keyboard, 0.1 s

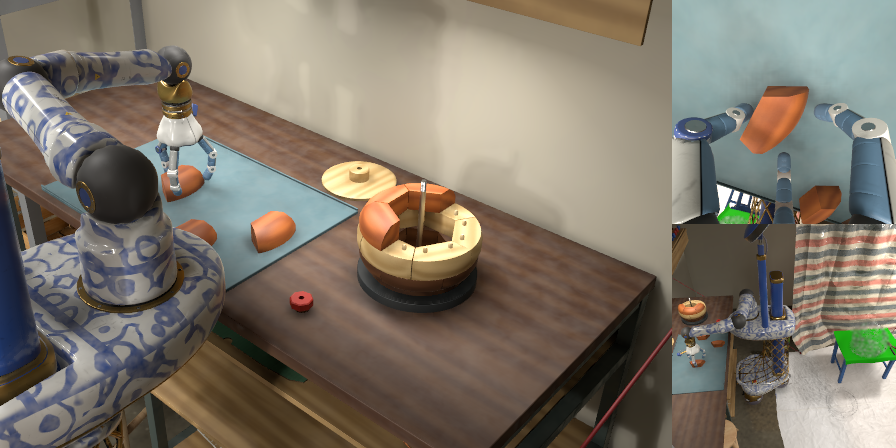R -309 874 1528, 0 100 0, 78 0 -62, 78, tips 0 -47 147, 40 23 147, -41 24 147. Base. Camera 918, 1 54 84, 100 -1 0

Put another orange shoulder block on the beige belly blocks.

> a1 f6
